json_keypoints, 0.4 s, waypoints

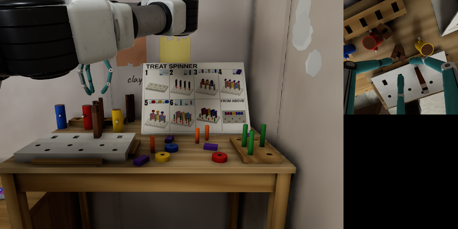R 515 -80 170, -1 0 -100, -75 -66 1, 40, tips 0 -27 199, 23 13 200, -23 13 200. Camera -298 -439 287, 97 9 -24, 9 -100 -1
{"arm": {"points": [516.1, -80.2, 289.8, 537.5, -59.9, 169.7, 492.3, -100.0, 170.0], "thumb": [0.0, -26.5, 199.1], "index": [23.1, 13.4, 199.7], "middle": [-23.1, 13.2, 199.9]}}

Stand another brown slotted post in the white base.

{"arm": {"points": [530.1, -73.9, 274.4, 549.9, -51.2, 154.4, 510.1, -97.3, 154.5], "thumb": [0.0, -26.8, 199.1], "index": [23.2, 13.5, 199.6], "middle": [-23.1, 13.3, 199.8]}}
